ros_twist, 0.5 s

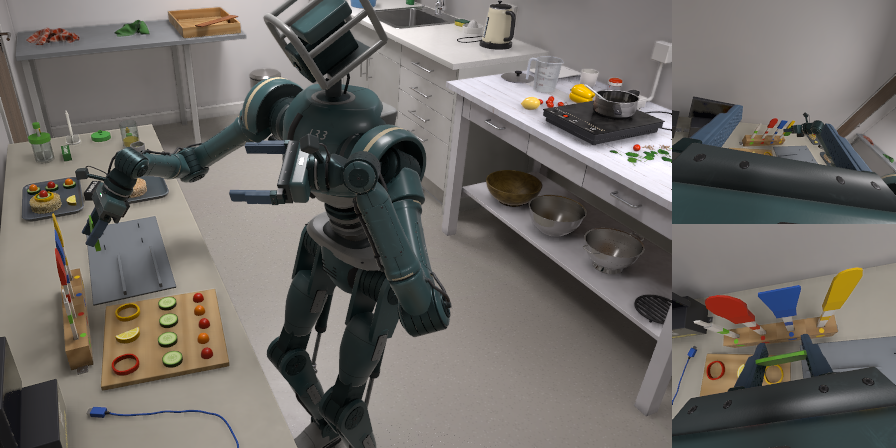R 555 -285 1024, 60 -11 -79, -18 -98 0, 47. L 387 197 1331, 67 -74 -7, -68 -66 32, 110. Base. Camera 870 1055 1804, -54 -67 -51, -78 63 0

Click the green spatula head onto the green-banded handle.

right_twist: {linear: {x: 0.087, y: 0.201, z: 0.050}, angular: {x: 0.02, y: 0.01, z: -0.08}}
right_gripper: {position: 0.037}
left_twist: {linear: {x: 0.000, y: 0.000, z: 0.000}, angular: {x: 0.00, y: 0.00, z: 0.00}}
left_gripper: {position: 0.110}
cmd_vel: {linear: {x: 0.000, y: 0.000}, angular: {z: 0.000}}
